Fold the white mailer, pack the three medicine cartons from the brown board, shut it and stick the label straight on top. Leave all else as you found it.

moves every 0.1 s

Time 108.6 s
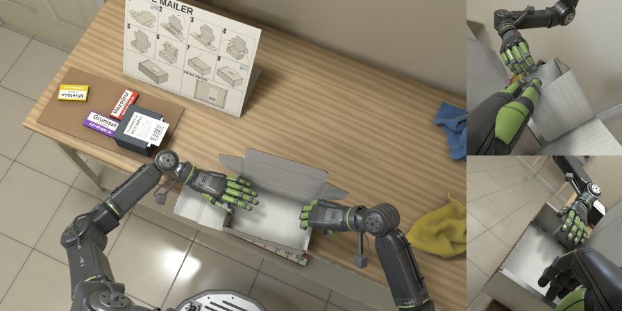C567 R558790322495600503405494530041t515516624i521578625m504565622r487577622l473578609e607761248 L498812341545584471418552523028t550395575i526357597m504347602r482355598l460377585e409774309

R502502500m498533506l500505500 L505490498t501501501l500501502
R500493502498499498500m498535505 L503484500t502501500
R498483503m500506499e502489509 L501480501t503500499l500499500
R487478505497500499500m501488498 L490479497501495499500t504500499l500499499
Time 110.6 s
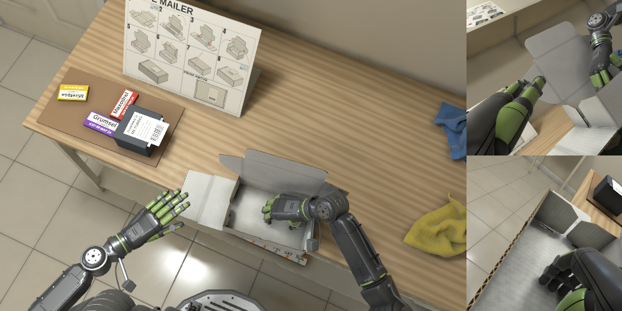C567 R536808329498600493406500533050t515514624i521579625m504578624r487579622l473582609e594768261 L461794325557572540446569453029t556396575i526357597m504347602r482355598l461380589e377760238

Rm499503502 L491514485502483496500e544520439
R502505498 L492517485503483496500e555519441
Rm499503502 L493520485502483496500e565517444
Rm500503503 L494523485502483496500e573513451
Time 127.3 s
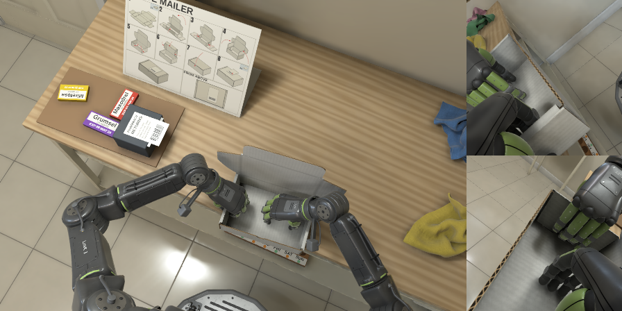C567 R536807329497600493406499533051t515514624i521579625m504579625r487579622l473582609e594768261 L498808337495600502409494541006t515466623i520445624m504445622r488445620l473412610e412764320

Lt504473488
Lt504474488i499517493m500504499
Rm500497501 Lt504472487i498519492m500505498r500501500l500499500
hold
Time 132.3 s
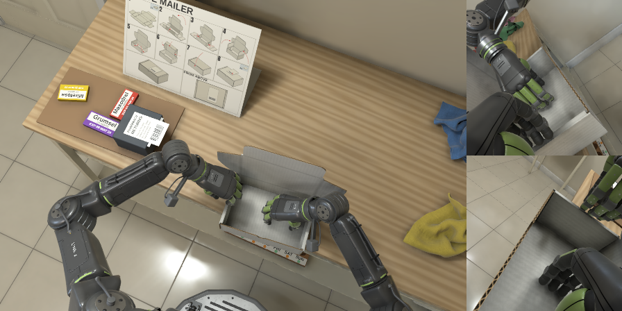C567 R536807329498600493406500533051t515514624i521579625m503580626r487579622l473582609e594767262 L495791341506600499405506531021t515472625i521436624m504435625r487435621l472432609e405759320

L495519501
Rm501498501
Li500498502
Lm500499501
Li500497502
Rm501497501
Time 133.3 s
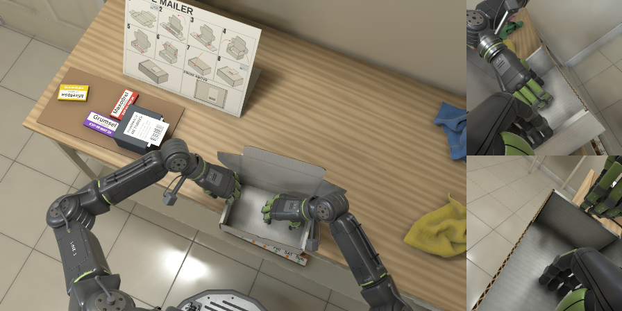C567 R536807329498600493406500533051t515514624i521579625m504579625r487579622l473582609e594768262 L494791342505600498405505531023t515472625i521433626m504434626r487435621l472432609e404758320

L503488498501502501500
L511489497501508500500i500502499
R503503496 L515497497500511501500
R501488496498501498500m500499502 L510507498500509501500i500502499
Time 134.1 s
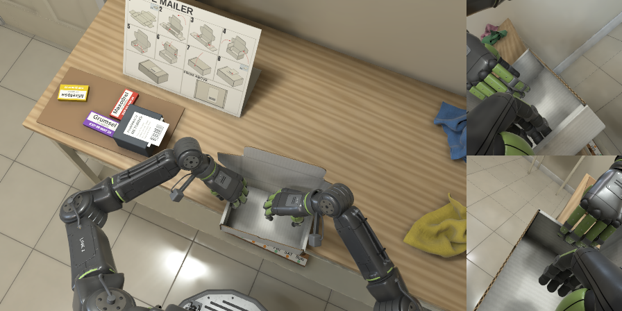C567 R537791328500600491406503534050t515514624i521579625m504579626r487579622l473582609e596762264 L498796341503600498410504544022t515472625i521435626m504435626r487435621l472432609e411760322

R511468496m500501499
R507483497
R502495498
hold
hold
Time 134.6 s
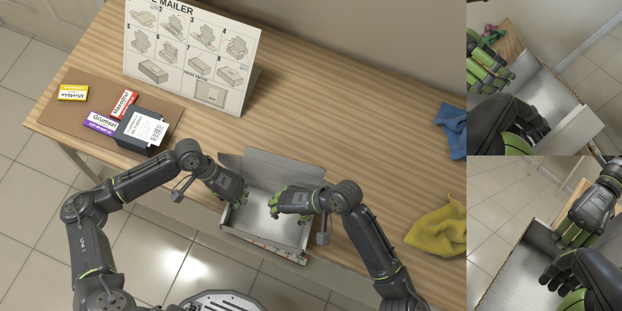C567 R539785328500600491406503533051t515514624i521579625m504579625r487579622l473582609e598759265 L498797341503600499410504544022t515472625i521435626m504435626r487435621l472432609e411760322

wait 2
R499499498
L499498499
hold
L500499499
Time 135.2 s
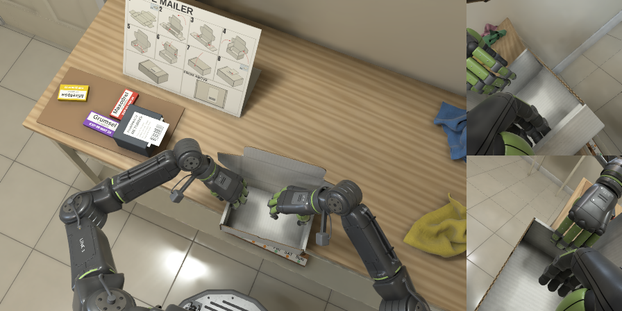C567 R539785327500600491406503533051t515514624i521579625m504579625r487579622l473582609e598759265 L498796341503600499410504544022t515472625i521435626m504435626r487435621l472432609e411760322

hold
Lt500497500i500503500m500504500r500501500l500502500
R505490497 Lt500494500i500506500m500506500r500504500l500504500
R512478495 Li500506500m500506500l500504500
R523472493502504504500 Lt500494500i500500499m500506500r500504500l500504500
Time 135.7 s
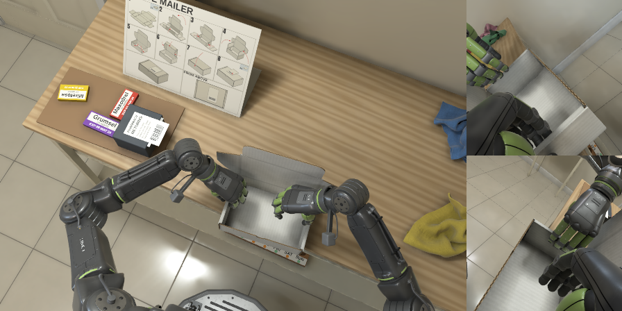C567 R542779326499600491406502534051t515514624i521579625m504579625r487579622l473582609e600757264 L498796341503600499410504544011t515466625i521440626m504440626r487438621l472436609e411760322

R534471490504510509500 Lt500494499m500506499r500504500l500504500
R540472487504513511500 Lt500495500i500498500m500506500r500504500l500504500
R541471487504514511500 Lt500498499m500502499r500507500l500506500
R540471488504514512500 L498499503t501490497i500505499m500503498
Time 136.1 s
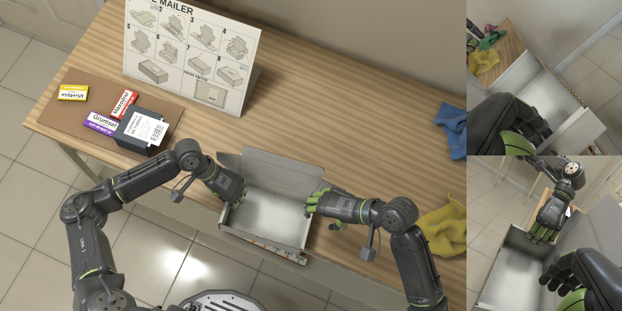C567 R560766322481598500416484552051t515514624i521579625m504579625r487580622l473582609e610755250 L498796341503600499411504544009t515464625i521438626m504443626r487444621l472442609e411760322

R539472488505514512500 L495499508500501500500t502482493i500509497m500505497
R539472488505514511500 L491499517t502479491i499511496m500507496r501502499
R540472489504514511500e513489464 L486499527500502500500i499509497r501503499
R540472489504513511500 L482499536500502500500t501481492m501508496l500501500
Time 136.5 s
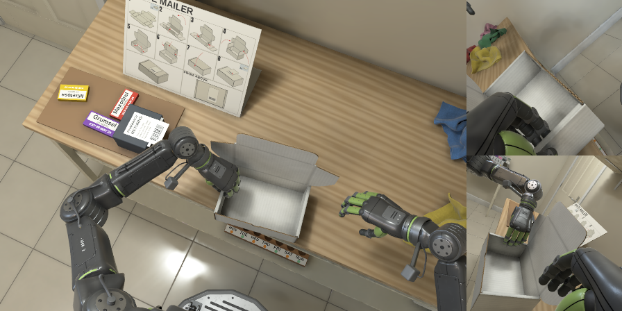C567 R577754317466593513433466566051t515514624i521579625m504579625r487580622l473582609e617751233 L493796351503600498412504547004t516461624i520440625m503443625r488446621l472444609e411759323

R539472488505513511500 L480499541500502500500t501482493
R538473488505514511500 L479499543500503500500i500510497
R538473488504514511500 L478499543501503500500
R526481491503509508500 L480498540501502500500
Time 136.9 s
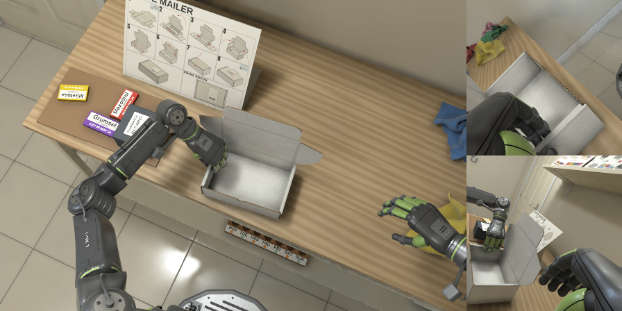C567 R594741313455585527454452575051t515514624i521579625m504579625r487579622l473582609e620747218 L484796370504600498414504550004t516461624i521441625m504443625r488446621l472445609e416755327

R510492496 L482499535500502500500
L486500527
R498499500500500500500 L490500517
L494498508501500501500
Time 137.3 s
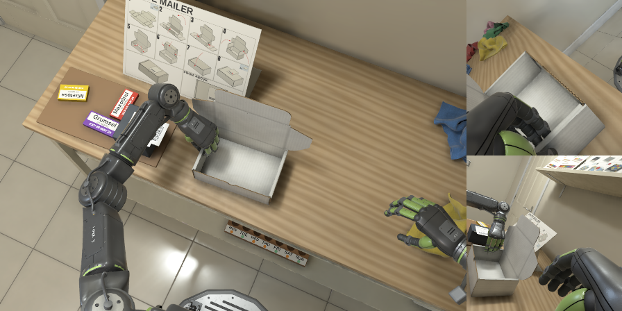C567 R595741313454584528456450575051t515514624i521579625m504579625r487579622l473582609e620746216 L479797380504600497415505552004t516461624i521441625m504444625r488446621l472445609e424751331

L498498502
hold
hold
hold
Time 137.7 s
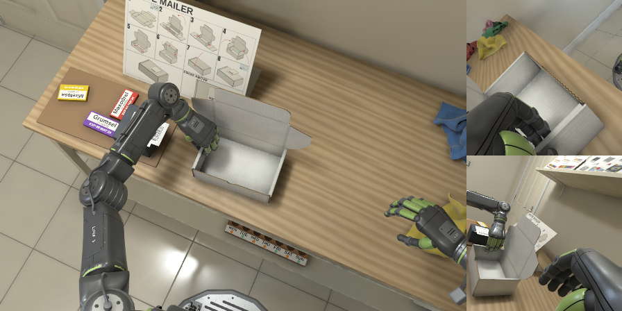C567 R595741312454584528456450575051t515514624i521579625m504579625r487579622l473582609e620746216 L479796380503600498415504552004t516461624i521441625m504444625r488446621l472445609e424750332

hold
L499499499
R498499499
L498499499
hold
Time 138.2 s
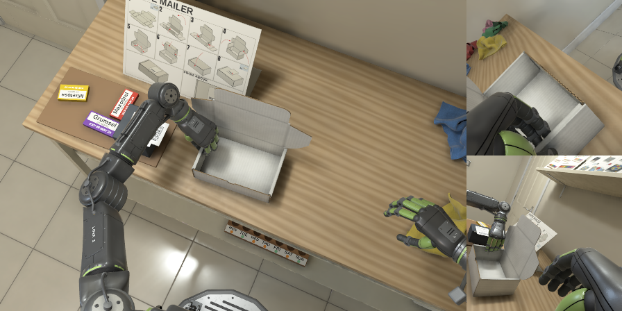C567 R594741312454584528456450575051t515514624i521579625m504579625r487579622l473582609e620746216 L479796380503600498415504552004t516461624i521440625m504444625r488446621l472445609e424750332

hold
Lt499483493i500508497m500506497r500502499
Lt500492498i500504499m500503499r500501500
Lt500501500i500499500m500499500r500499500
Lt500502500i500497500m500497500r500497500l500497500
Lt500504500i500495500m500495500r500495500l500495500
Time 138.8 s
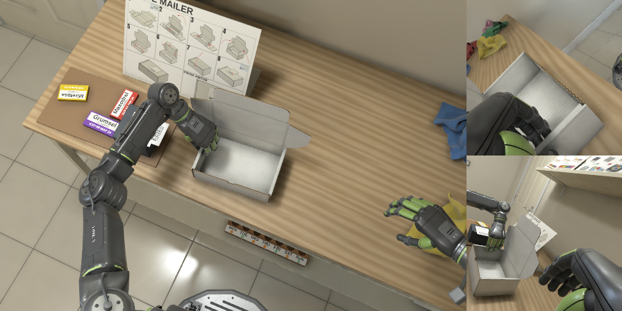C567 R594741313454584528456450575051t515514624i521579625m504579625r487579622l473582609e620746216 L479796380503600498415504552009t516464624i521438625m504442625r488445621l472444609e424750332

Lt499513500i500488500m500488500r500489500l500489500
Li500491500m500490500l500486500
Lt499508500i500497500r500490500l501490500
Lr500494500l500494500
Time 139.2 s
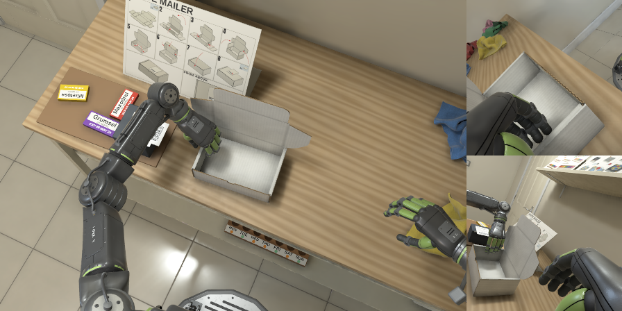C567 R594741313454584528456450575051t515514624i521579625m504579625r487580622l473582609e620746216 L479796380503600498415504552030t515475624i521430625m504431625r488433621l472430609e424750332

Ll500498500
hold
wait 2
L499491499
L499480499500498500500
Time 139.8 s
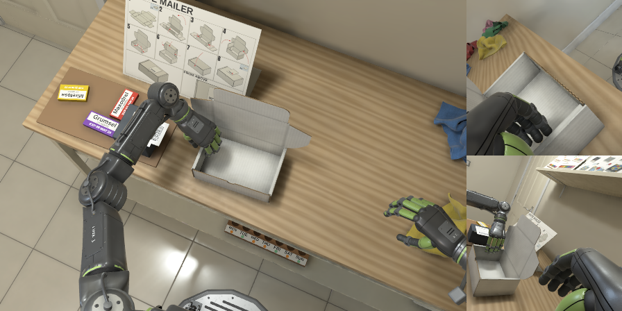C567 R594741313454584528456450575051t515514624i521579625m504579625r487579622l473582609e620746216 L479795380503600498415504552030t515475624i521431625m504431625r488431621l472429609e424750332

L498473499500496500500
L497473498500496500500
L493476497500492500500e484492498
L489480495500488499500
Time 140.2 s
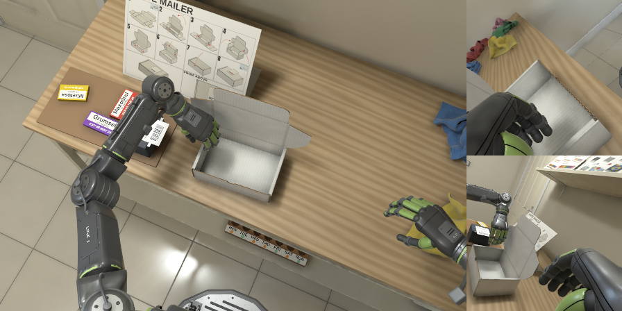C567 R594741313454584528456450575051t515514624i521579625m504579625r487580622l473582609e620746216 L477784380503600499410503544030t515475624i521431625m504431625r488431621l472429609e419747332

L483484493500486499500
L478487490500485500500
L483492492500489500500
L493496496
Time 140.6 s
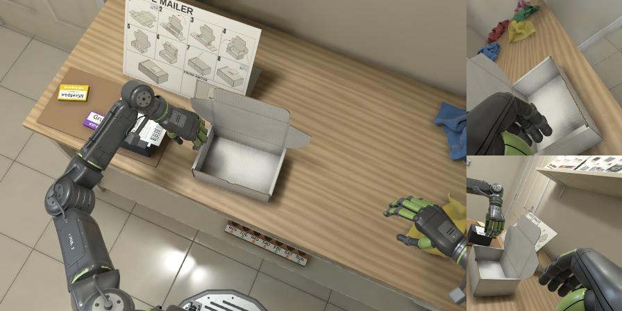C567 R594741312454584528456450575051t515514624i521579625m504579625r487579622l473582609e620746216 L470779377504600500403503526030t515475624i521431625m504431625r488431621l472429609e406746326

R500499500
hold
hold
L499499499
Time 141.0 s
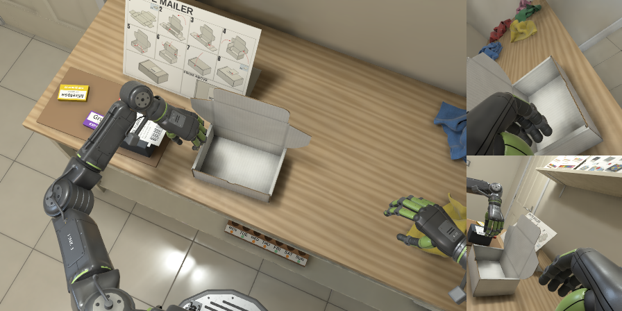C567 R594741313454584528456450575051t515514624i521579625m504579625r487579622l473582609e620746217 L470779377504600499403504525030t515475624i521431625m504431625r488431621l472429609e406746326

B500501500
B500508498
B501518495
B501530492
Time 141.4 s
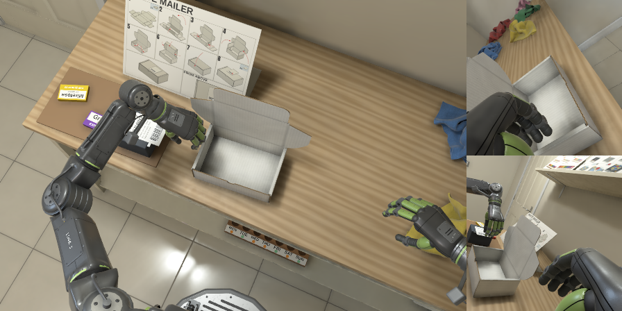C567 R594741312453584529456450575051t515514624i521579625m504579625r487579622l473582609e616746217 L469778377503600500403503526030t515475624i521431625m504431625r488431621l472429609e403746328

B501540490
B501549489
B502555487
B502558485
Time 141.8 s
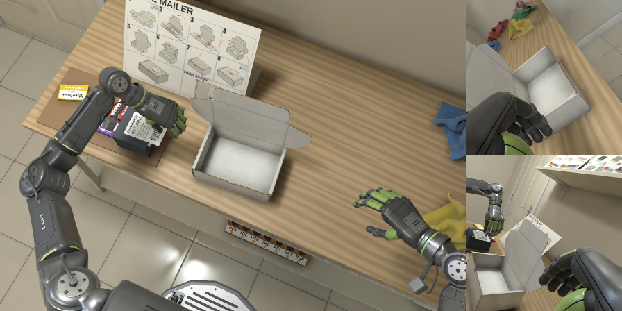C567 R575741318455584530459450576051t515514624i521579625m504579625r487580622l473582609e597746221 L453779387504600499404504529030t515475624i521431625m504431625r488431621l472429609e387746339

B503559485
B503558486
B502555486
B501550487
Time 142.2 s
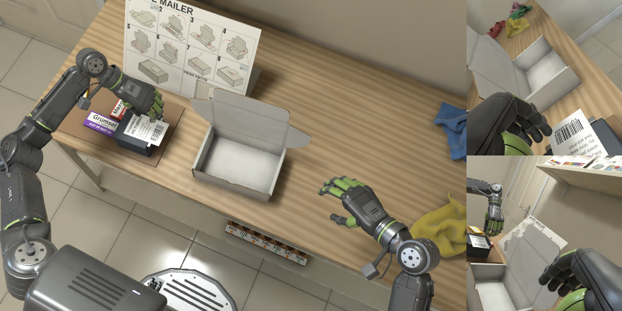C567 R556741325456584532462451578051t515514624i521579625m504579625r487580622l473582609e573746227 L437779400504600499406504534030t515475624i521431625m504431625r488431621l472429609e369746355

B501543489
B501534492
B501524494
B501513497
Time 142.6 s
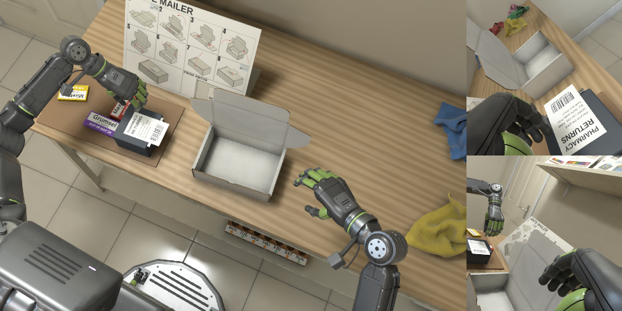C567 R544740329457584533464451579051t515514624i521579625m504579625r487580622l473582609e558746231 L427779407504600499407504536030t515475624i521431625m504431625r488431621l472429609e358746364

hold
hold
hold
hold
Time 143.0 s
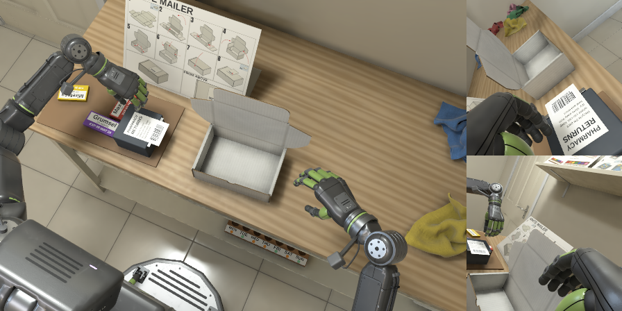C567 R544741329457584533465450579051t515514624i521579625m504579625r487579622l473582609e557746231 L428778408503600499407504537030t515475624i521431625m504431625r488431621l472429609e357746365

hold
hold
hold
hold
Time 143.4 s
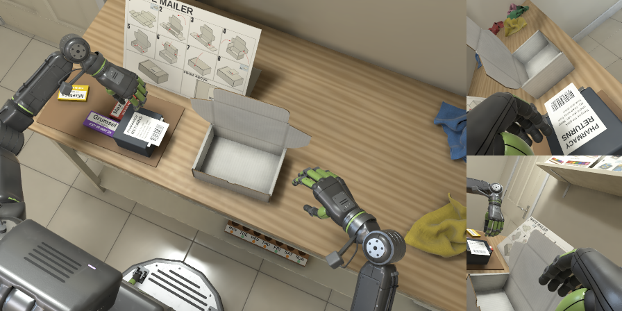C567 R543741330457584533465450579051t515514624i521579625m504579625r487579622l473582609e557746231 L427779408504600499407504536030t515475624i521431625m504431625r488431621l472429609e357746365

hold
L491505516503501500500t500512500i500488500m500488500r500488500l501489500
L481511533506502499500t500523500i500477500m500482500r500481501l500480500
L478513538507502499500m500482500r500483501l500482499
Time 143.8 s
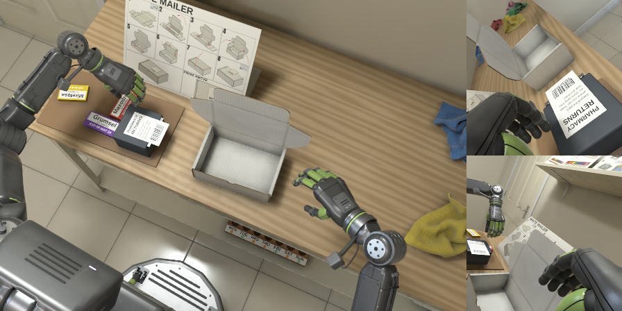C567 R543741329457584533465450579051t515514624i521579625m504579625r487580622l473582609e557746231 L423781415504600503407503538051t515486625i521420626m504421626r488420622l472417610e359746366

L479514536507502499500i500488500m500487500r500487500
L484523528507501499500l500496499
L490530517505501499500
L494521507503501500500
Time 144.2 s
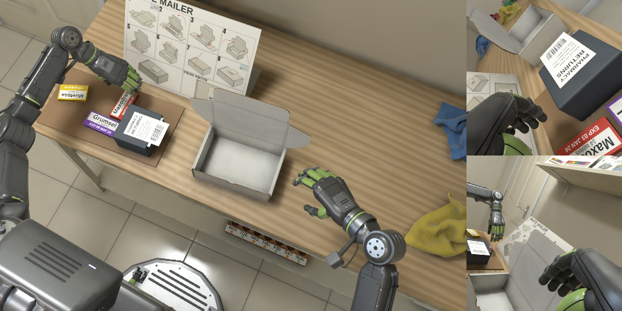C567 R543741330457584533465450579051t515514624i521579625m504579625r487579622l473582609e557746231 L416790427506599511408501540075t515498624i521408625m504408626r488408622l472408608e364746367

L498506501
hold
hold
L500499499
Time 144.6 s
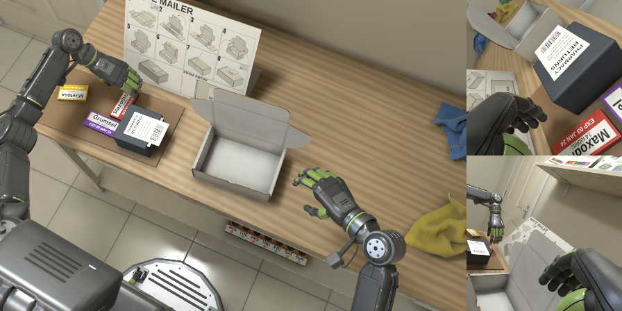C567 R543741330457584533465450579051t515514624i521579625m504579625r487579622l473582609e557746231 L416793429506599513409500541076t515499624i521408625m504408626r488407622l472406607e365747367

hold
L500506500t500495500i500505500m500504500r500504500l501505502
L501518501500499500500
L501528501m500505500r500504500
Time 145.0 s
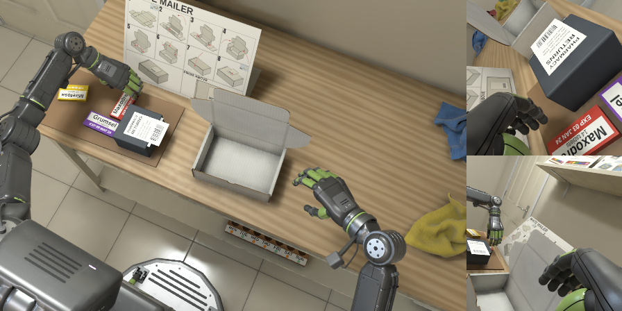C567 R543741330457584533465450579051t515514624i521579625m504579625r487579622l473582609e557746231 L416799429506599513408500540068t515495624i521412625m504411626r488411622l473410609e366748367

L501531500t500495500m500501499r500503500
L500523500t500488500i500505500m500503499
L500509499t500499500i500501500m500501500
Lt500503500
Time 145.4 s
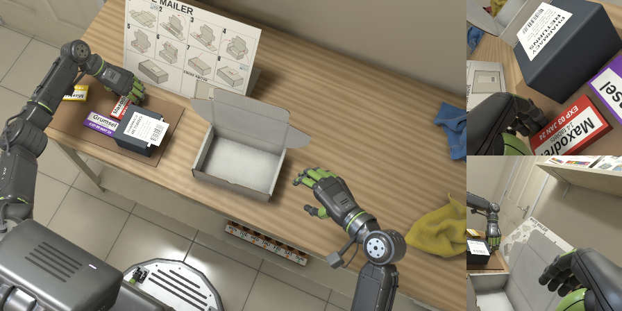C567 R543741330457584533465450579051t515514624i521579625m504579625r487580622l473582609e557746231 L416807429506599513408500540058t515487624i521415625m504414625r488413622l473411609e369751367

hold
hold
Lt500495500i500505500m500505500r500504500l500503500
Lt500495500
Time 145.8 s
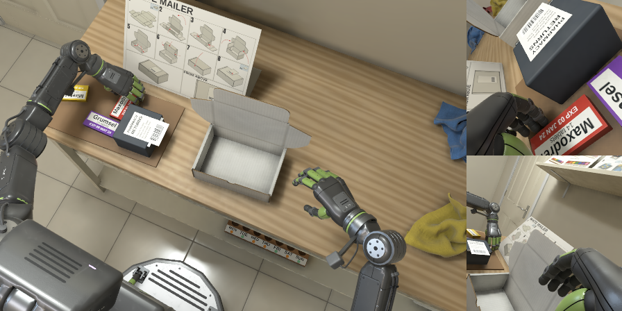C567 R543741330457584533465450579051t515514624i521579625m504579625r487579622l473582609e557746231 L416807429506599513408500540062t515492624i521415626m504414626r488414622l473412610e369752367

Lt500495500m500505500r500505500l500503500
Lt500496500i500505500m500505500r500505500l500504500
Lt500496500i500505500m500505500r500505500
Lt500496500i500505500m500505500r500505500l500504500
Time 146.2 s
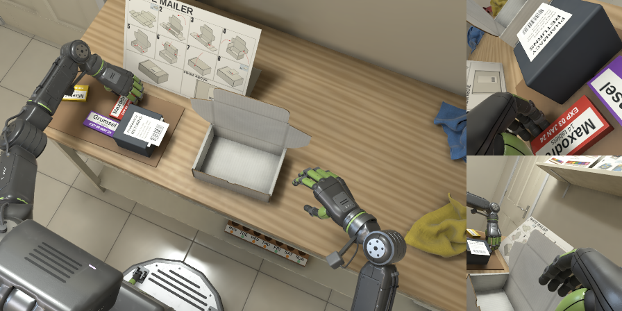C567 R543741330457584533465450579051t515514624i521579625m504579625r487579622l473582609e557746231 L416807429506599513408500540049t515486624i521421626m504421626r488420622l473418610e369752367

Lt500496500i500505500m500505500r500505500l500503500
Lt500501500i500505500m500505500r500505500l500503500
Lt500499500i500501500m500501500r500506500l500508500
Lt500493499i500502499m500500499
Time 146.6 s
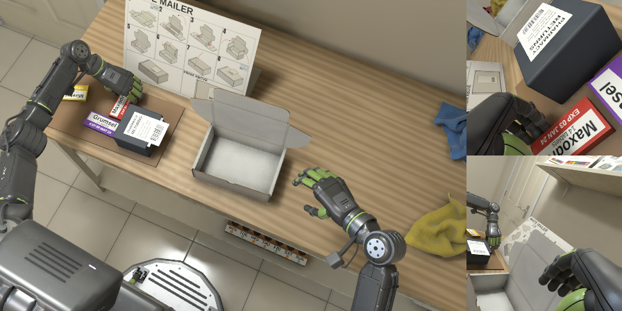C567 R543741330457584533465450579051t515514624i521579625m504579625r487579622l473582609e557746231 L416807429506599513408500540046t515486625i521425626m504426626r488427622l473422610e369752367

Lt501487498i500503499m500500499
Lm500502499r500502499
Lt500490499i500506500m500504500r500503499l500501500
Lm500504499
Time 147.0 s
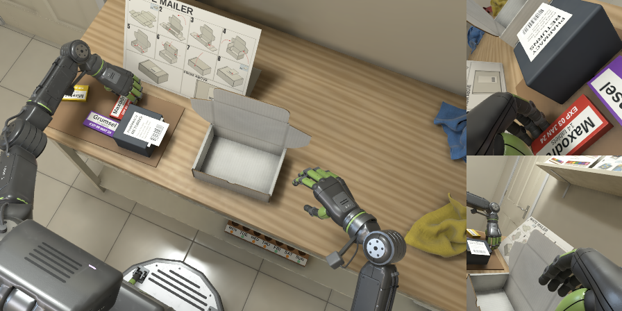C567 R543741330457584533465450579051t515514624i521579625m504579625r487579622l473582609e557746231 L416807429506599513408500540044t516483624i521424626m504425626r488429621l473428610e369752367

Li500507499r500501500
hold
hold
L499496499
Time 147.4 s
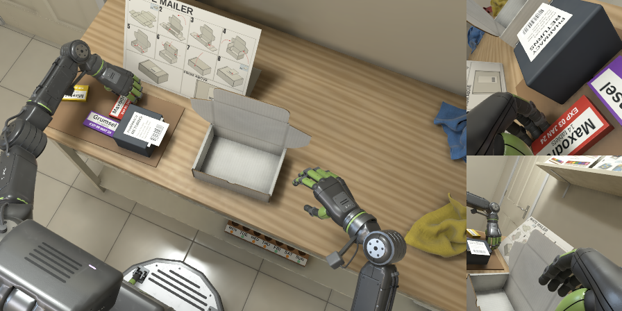C567 R543741330457584533465450579051t515514624i521579625m504579625r487579622l473582609e557746231 L416807429506599513408500540044t515484624i521425625m504425625r488430621l473428610e369752367

L499491499
L499482499
L500475498
L503463495e491488503
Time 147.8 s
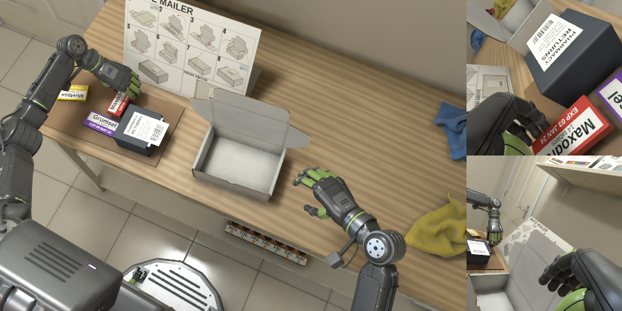C567 R543741330457584533465450579051t515514624i521579625m504579625r487579622l473582609e557746231 L417799429506599513408500540044t515484624i521425625m504425625r488430621l473428610e367750367

L507454491e488485502
L514455483e488489500
L522460475e490493499
L526465471
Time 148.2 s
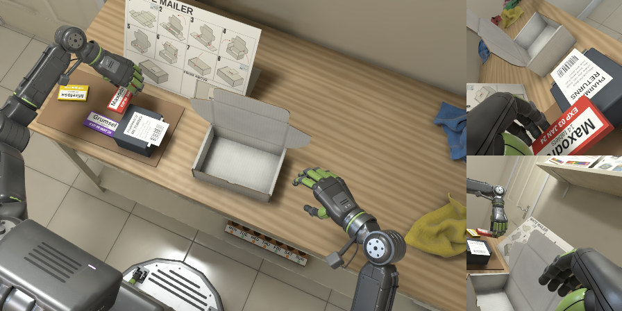C567 R543741330457584533465450579051t515514624i521579625m504579625r487579622l473582609e557746231 L424780421506599513408500540044t515484624i521425625m504425625r488430621l473428610e361745367

L528469469
L530477466
L531484464499499500500
L529492467499494500500
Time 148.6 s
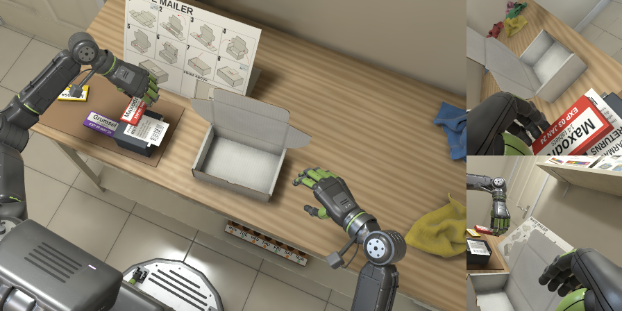C567 R543741330457584533465450579051t515514624i521579625m504579625r487580622l473582609e557746231 L438771406505599513407500538044t515484624i521425625m504425625r488430621l473428610e360745366

L525498471500488499500
L521502475500484499500
L519504477499483500500
L519504478499482499500
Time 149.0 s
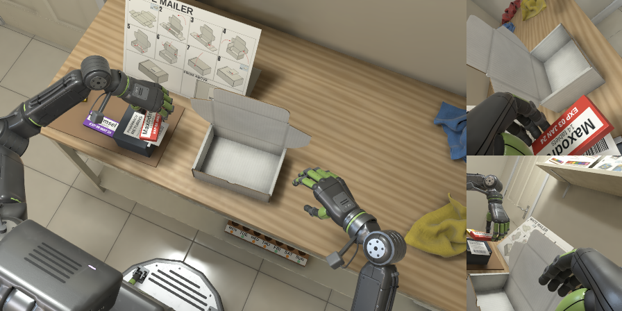C567 R543741330457584533465450579051t515514624i521579625m504579625r487579622l473582609e557746231 L447772397502599514402499518044t515484624i521425625m504425625r488430621l473428610e360748365

L520504479500482499500
L520504480500482500500
L521503480500481500500
L523504481500481499500
